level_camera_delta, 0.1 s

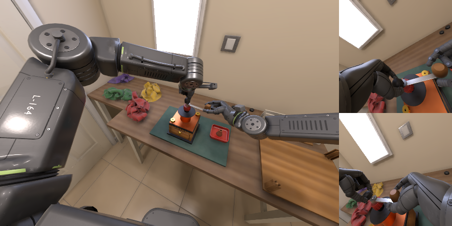R 169 347 387, -85 36 38, 41 0 91, 18, tips 13 18 104, 13 61 105, 5 36 62, -8 34 56, -18 33 50. L 85 330 419, 0 100 0, -7 0 -100, 11, tips 13 -23 104, 12 -56 105, 6 -38 53, -8 -36 47, -18 -35 43. Base. Camera 576, 0 70 71, 100 0 0

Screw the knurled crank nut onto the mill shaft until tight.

R500500500500500500501t500500500i500500500m501500500r499500500l500500500 L499500500500500500489t500488497i502512497m500500500r500500500l500500500 B500500500
